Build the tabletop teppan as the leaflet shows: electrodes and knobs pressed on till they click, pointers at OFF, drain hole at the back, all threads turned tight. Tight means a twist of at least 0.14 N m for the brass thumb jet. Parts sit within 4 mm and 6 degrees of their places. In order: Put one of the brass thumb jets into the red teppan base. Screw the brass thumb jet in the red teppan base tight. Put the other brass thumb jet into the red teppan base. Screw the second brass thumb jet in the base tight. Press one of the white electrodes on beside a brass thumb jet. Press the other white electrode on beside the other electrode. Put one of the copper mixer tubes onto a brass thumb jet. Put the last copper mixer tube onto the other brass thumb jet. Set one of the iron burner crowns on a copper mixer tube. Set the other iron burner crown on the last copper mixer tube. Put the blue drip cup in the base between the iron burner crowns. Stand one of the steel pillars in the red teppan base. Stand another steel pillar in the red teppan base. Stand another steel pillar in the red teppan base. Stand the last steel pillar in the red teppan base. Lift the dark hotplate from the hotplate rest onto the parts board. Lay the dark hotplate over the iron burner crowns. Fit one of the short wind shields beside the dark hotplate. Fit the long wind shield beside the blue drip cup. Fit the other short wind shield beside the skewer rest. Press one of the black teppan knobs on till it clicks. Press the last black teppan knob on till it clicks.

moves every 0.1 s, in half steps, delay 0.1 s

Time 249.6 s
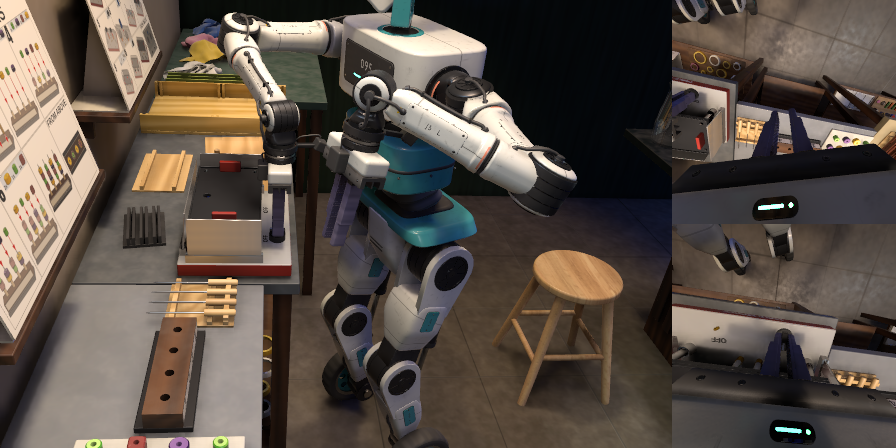C531 R481688558499600500509500400011e452600624 L510651493482598490547500412019e590612482

hold
R500500500
hold
R500492500
R500474500
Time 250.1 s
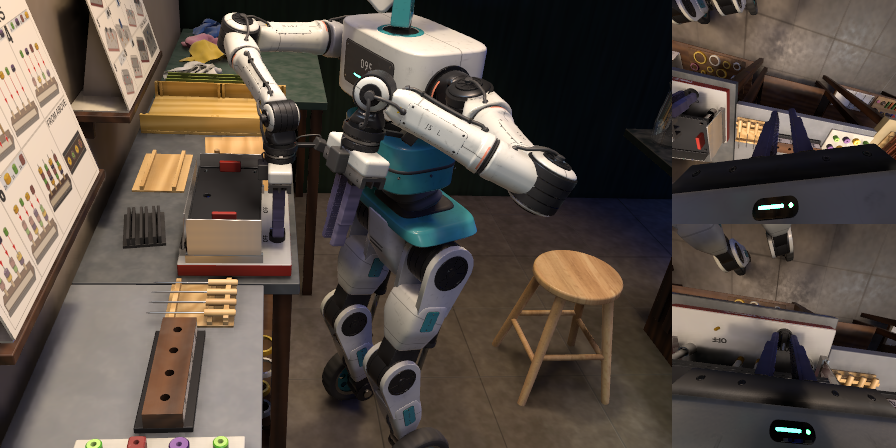C531 R481688558500600500509500400021e452600624 L510651493482598490547500412019e590612482

R498452501500500497500
R496432508
R493422521502498499500
R484426544502496499500
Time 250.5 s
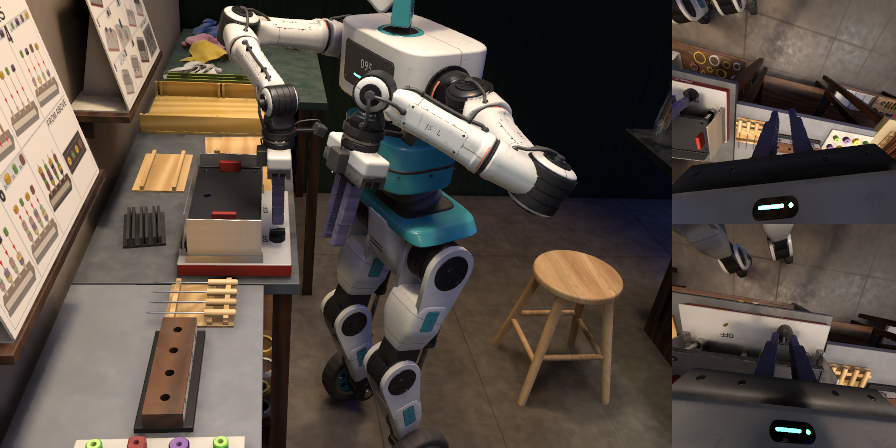C531 R481676560501600500509500400021e451593628 L510651493482598490547500412019e590612482

R474442567500496497500e476464573
R468468585501496494500
R466486592502496493500
R464492593503494495500
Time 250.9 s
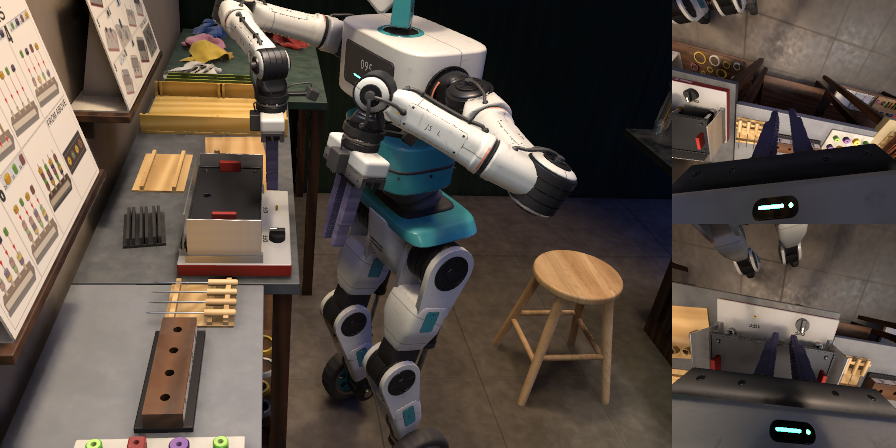C531 R475665575504600500512500401021e445589648 L510651493482598490547500412019e590612482

R465492594503494495500
R465492594502494496500e492504602
R465492594502494496500e500502602
R464492596503496495500e507506602
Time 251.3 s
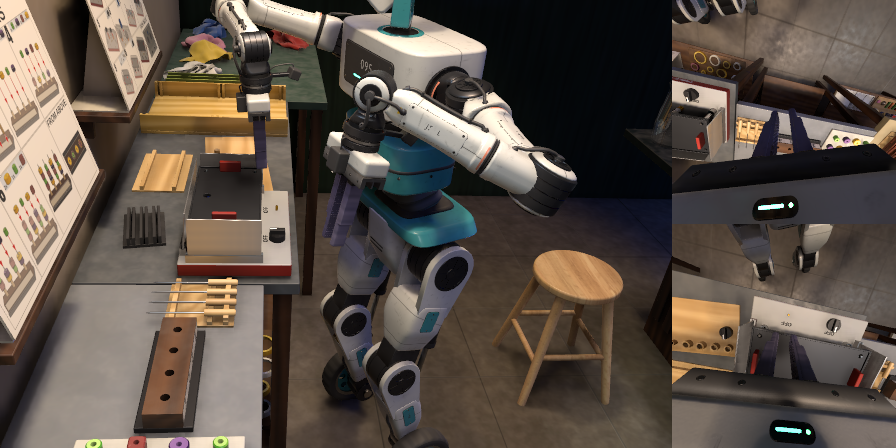C531 R467663596507600501517499401021e443590671 L510651493482598490547500412019e590612482

R464492596503496495500e515510601
R465492594503494495500
R465502590503494495500
R464526580502496496500
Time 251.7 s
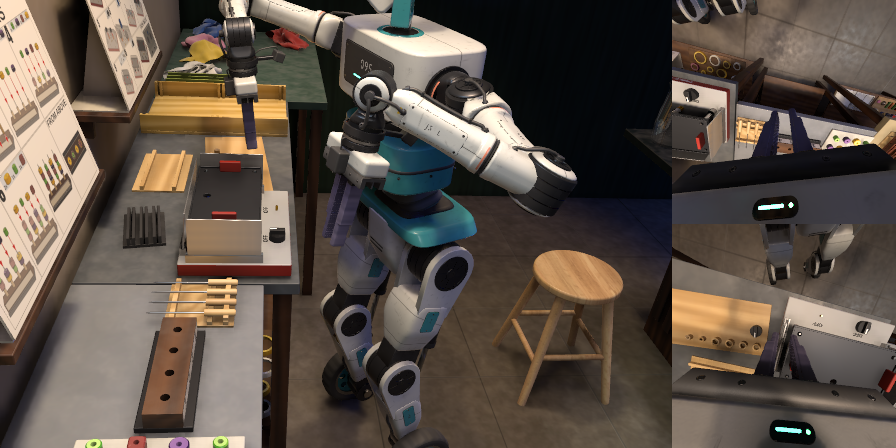C531 R459661617511599502521500402021e447594693 L510651493482598490547500412019e590612482

R465554564502496496500
R470576542
R475584523
R482572509e498518501
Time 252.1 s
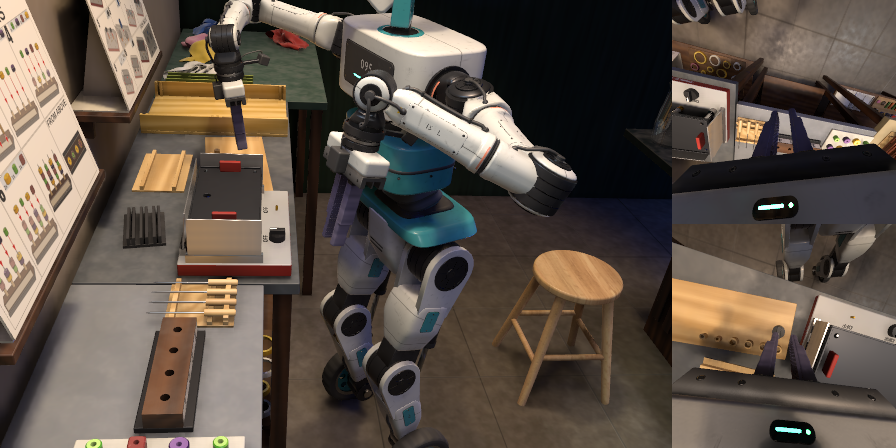C531 R452675630514599503523500403021e450602702 L510651494482598490547500412019e590612482

R490548503
R494522499
hold
hold
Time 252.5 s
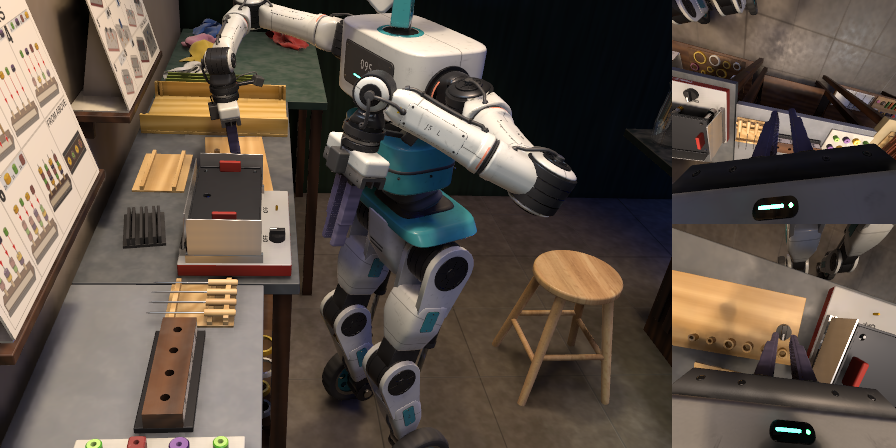C531 R450684630514599503523500403021e450604702 L510651493482598490547500412019e590612482

hold
hold
R502498499
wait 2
R502516499
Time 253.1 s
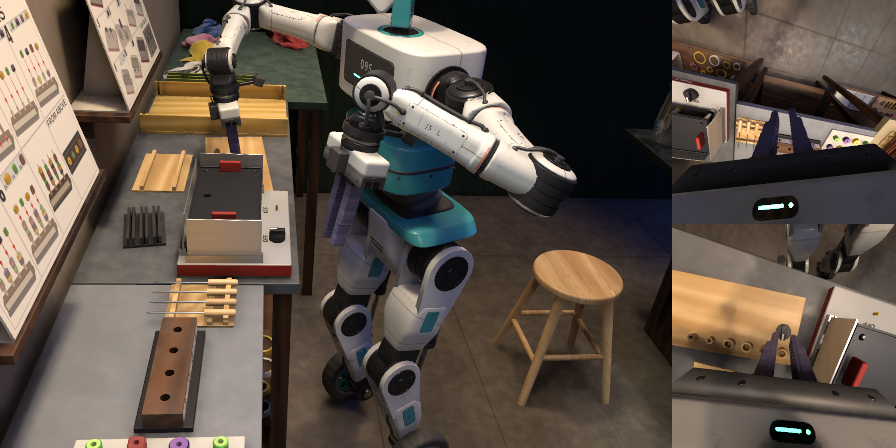C531 R450683630514599503523500403021e450604701 L510651493482598490547500412019e590612482

R503532500
R504538502
R504536502
R504534502
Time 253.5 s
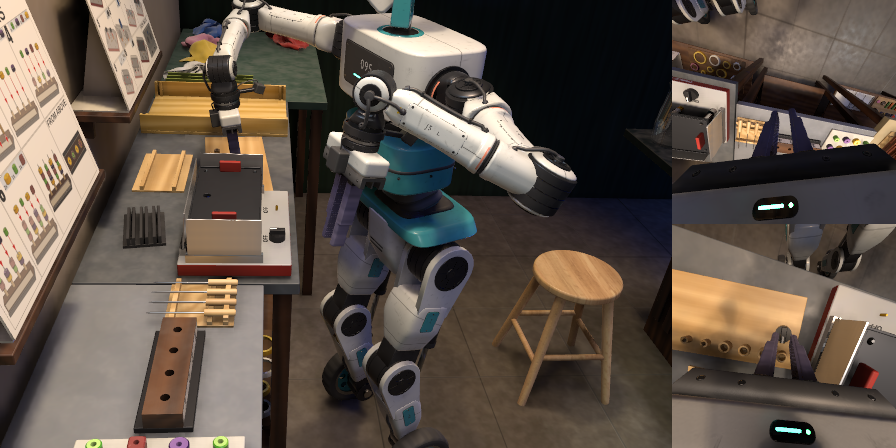C531 R451690631514599503523500403021e449606701 L510651493482598490547500412019e590612482

R503528500
R502516499
hold
hold
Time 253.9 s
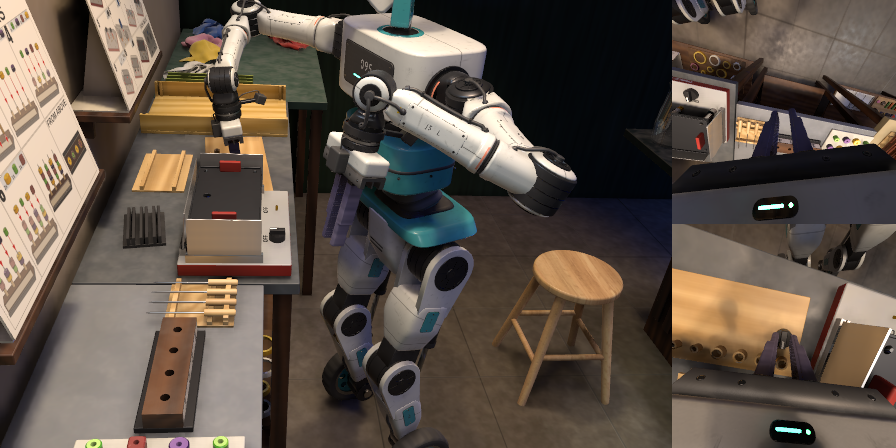C531 R451695630514599503523500403021e449608700 L510651493482598490547500412019e590612482

R501500502500500500479
hold
R500500500
hold
hold
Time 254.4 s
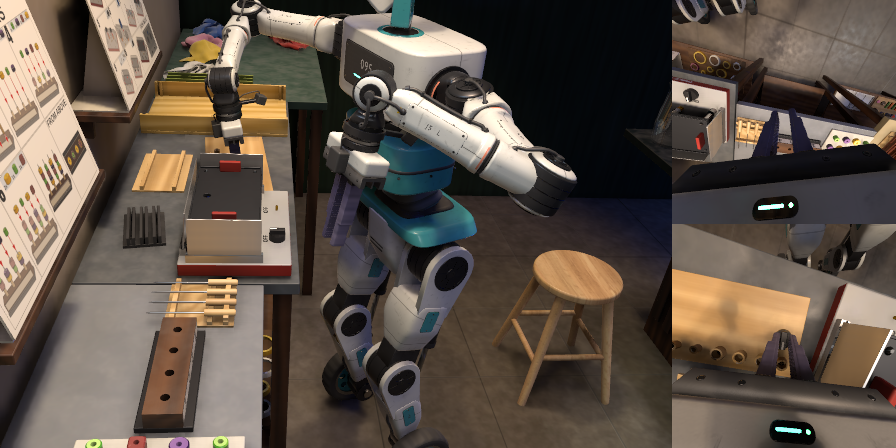C531 R452695631514599503523500403011e449608700 L510651493482598490547500412019e590612482

hold
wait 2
R500486500
R506476501
R532476502
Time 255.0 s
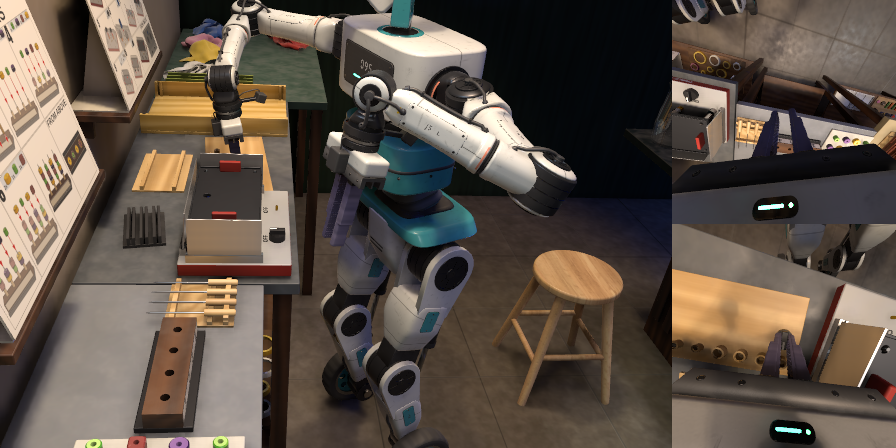C531 R453692631514599503523500403011e449607701 L510651493482598490547500412019e590612482

R562482501
R581482492
R587480481500502500500e488488479
R582476465500504497500e478486453
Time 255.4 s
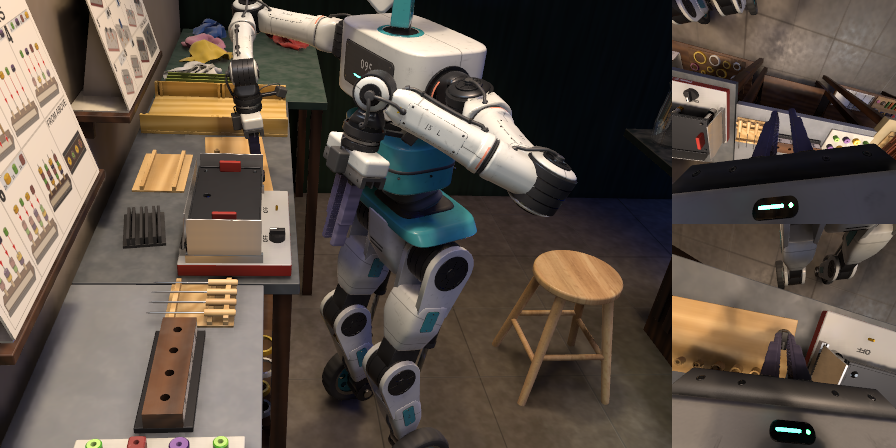C531 R468688629513599503522500402011e448606699 L510651494482598490547500412019e590612482

R572476450500506497500e471482429
R556476432500508497500
R543476419499508498500
R528478411499508498500
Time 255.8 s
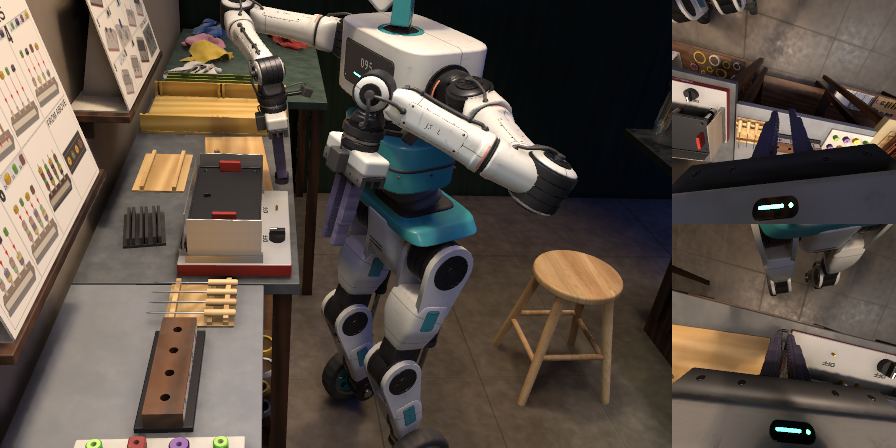C531 R481682615514599503517501401011e442602680 L510651493482598490547500412019e590611482

R516480408499508498500
R503488408499510498500
R491496412498510501500
R478506438
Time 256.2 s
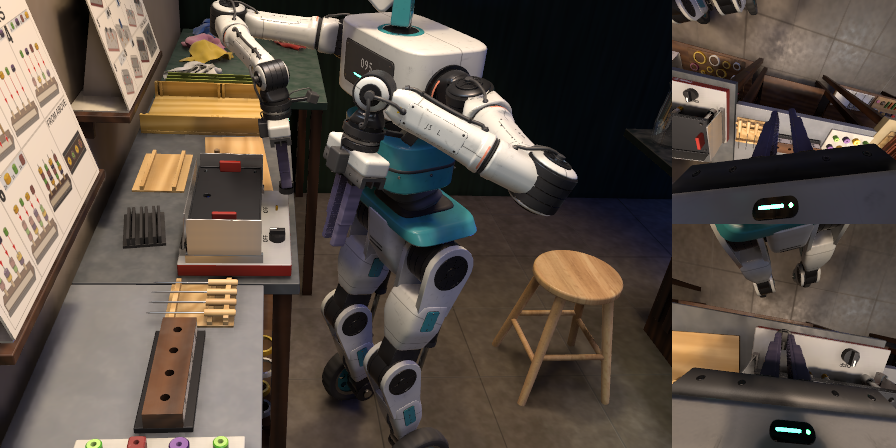C531 R483680594514599503510501400011e441601659 L510651493482598490547500412019e590611482

R471514467497502500500
R477512488
hold
hold
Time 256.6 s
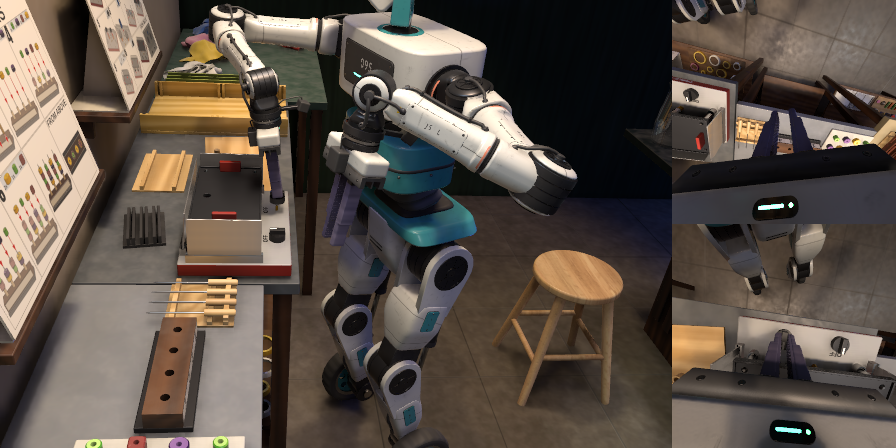C531 R478682590515599501509500400011e441603658 L510651494482598490547500412019e590611482

hold
R500506500501500502500e500494497
R501514502
R501516502
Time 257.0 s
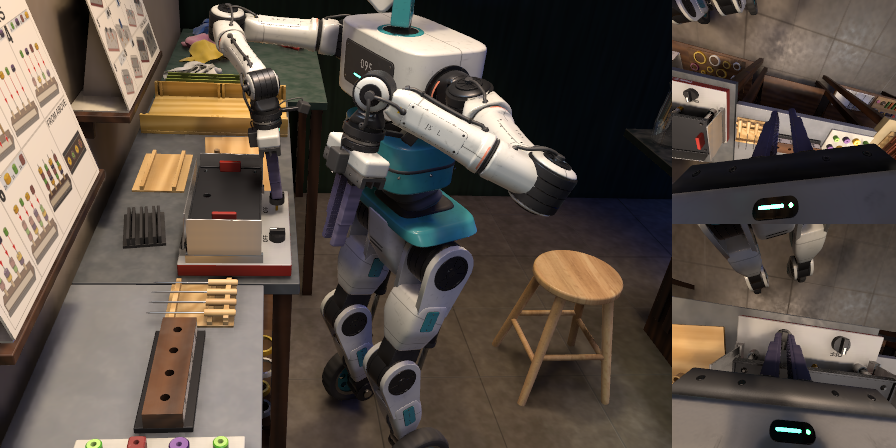C531 R479684590514599502509501400011e441603657 L510651493482598490547500412019e590612482

R501516502498500501500
R500516500
R500514500
hold
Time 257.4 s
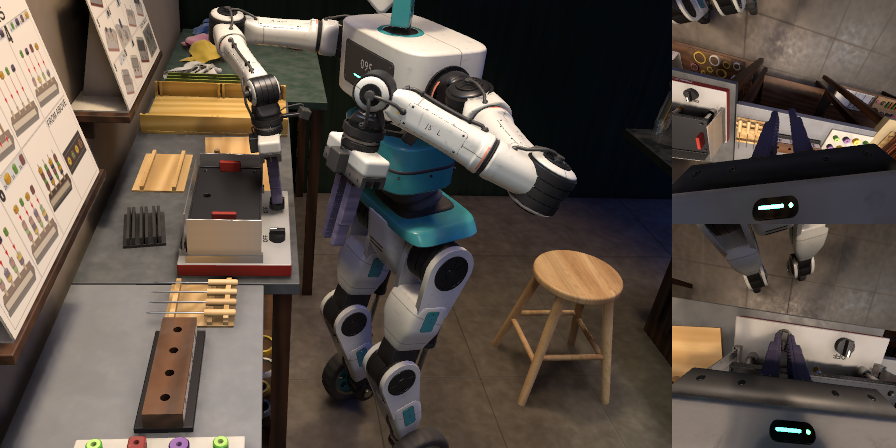C531 R479687590513599501509500400011e441605657 L510651493482598490547500412019e590612482

hold
R500500500
hold
R500502500
R500510500
R500518500
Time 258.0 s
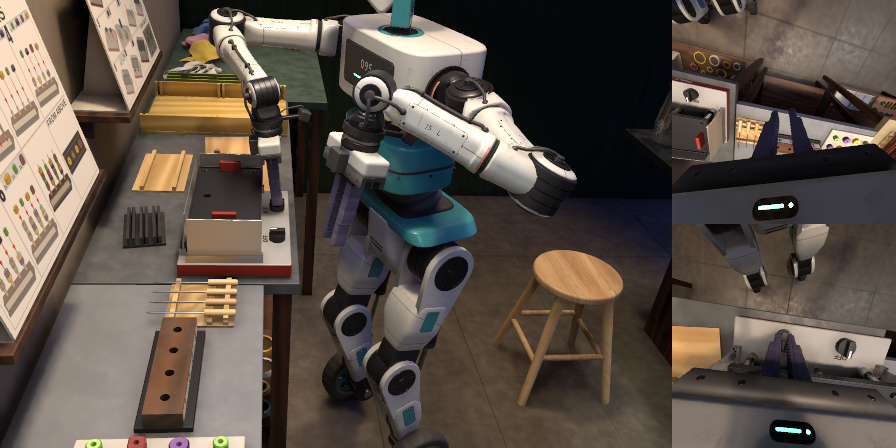C531 R479688590513599501509500400011e441605657 L510651493482598490547500412019e590612482

R502522499
R502530499
R502530499
hold
hold
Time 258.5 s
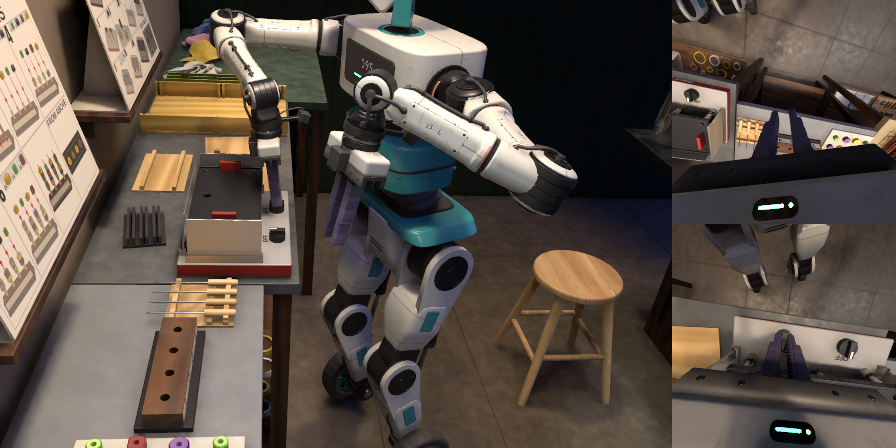C531 R478688590513599501509500400011e441606657 L510651494482598490547500412019e590612482

hold
R502520499
R502512499
R502502499
R502494499
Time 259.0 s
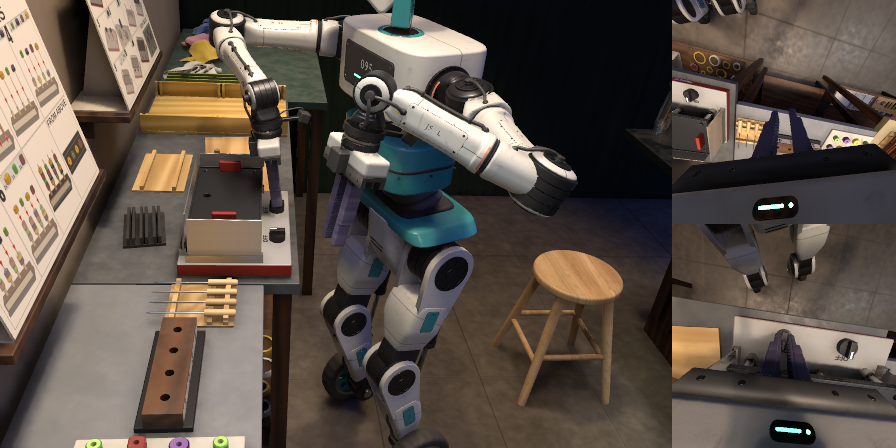C531 R478688590513599501509500400011e441606657 L510651493482598490547500412019e590612482

R502492499
hold
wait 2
R500500500
hold
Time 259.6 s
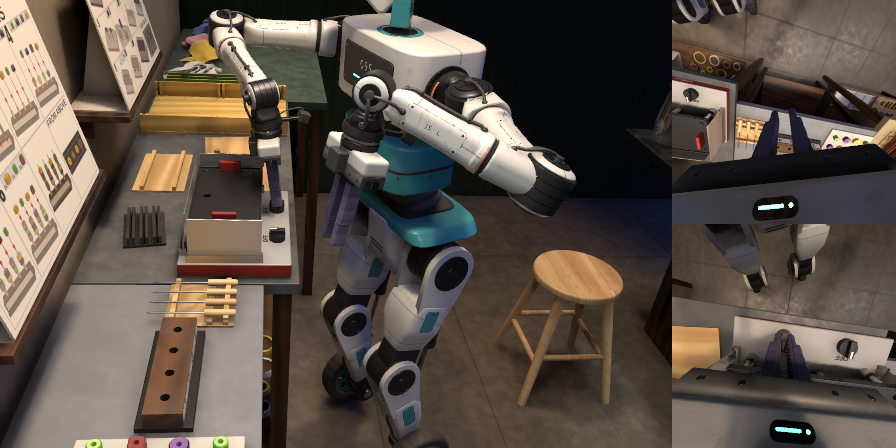C531 R478688590513599501509500400011e441606657 L510651493482598490547500412019e590612482

hold
hold
R500500500500500500510
hold
hold
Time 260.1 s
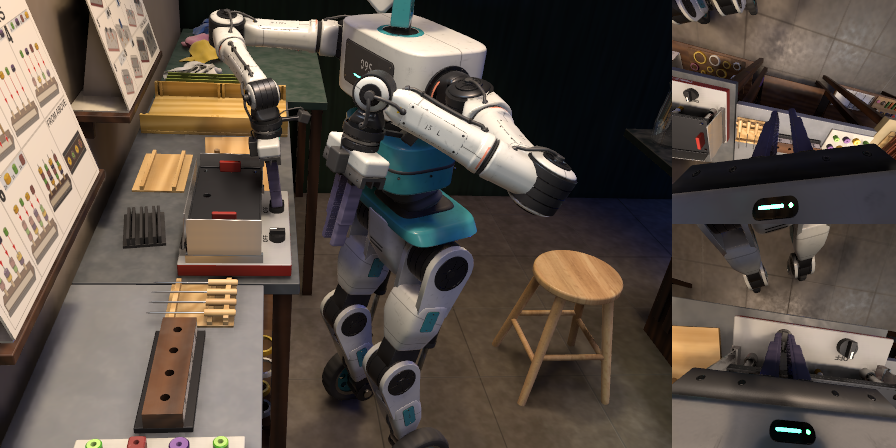C531 R478688590513599501509500400021e441606657 L510651493482598490547500412019e590612482

hold
R501498502
R500482500
R500460500
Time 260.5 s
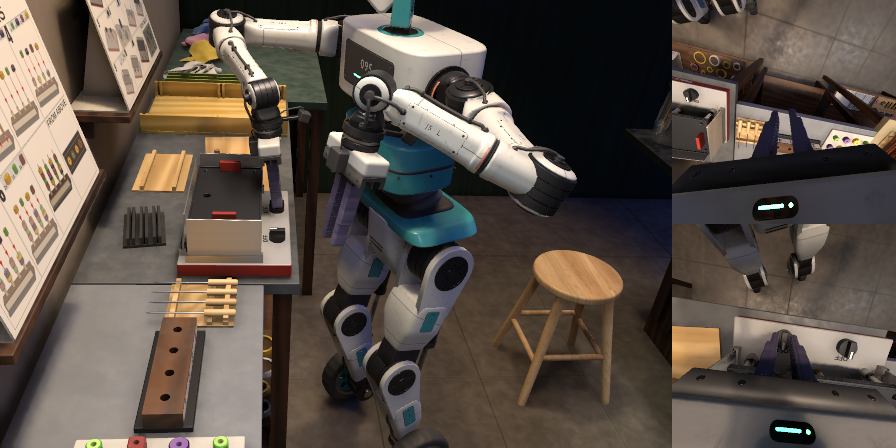C531 R479686590513599501509500400021e441605657 L510651493482598490547500412019e590612482

R504440502
R512428506500500500539
R519420511
R523416512
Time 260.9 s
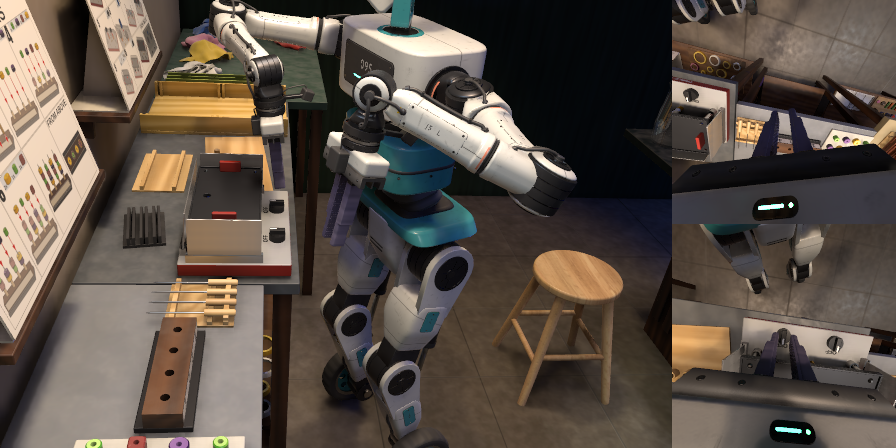C531 R481671591513599501509499400033e441598659 L510651493482598490547500412019e590612482

R526416513e509450505
R527418514
R523432512
R515452509
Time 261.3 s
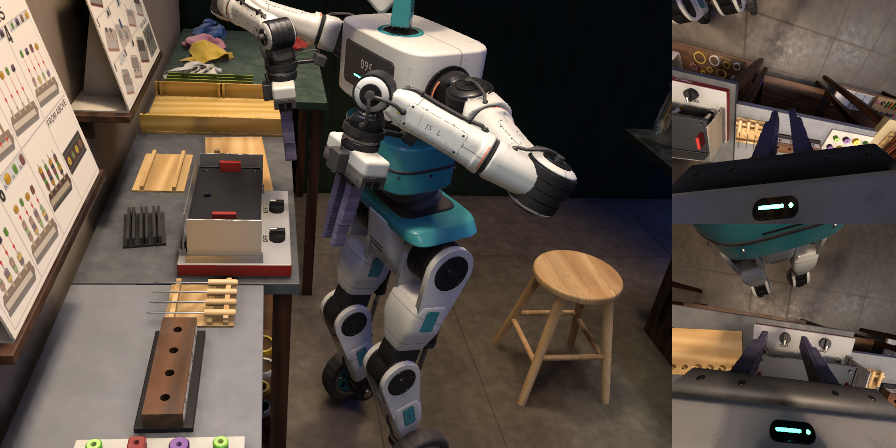C531 R487652594513599501509499400060e443588660 L510651493482598490547500412019e590612482

R508474504502500499500
R503490500
hold
hold
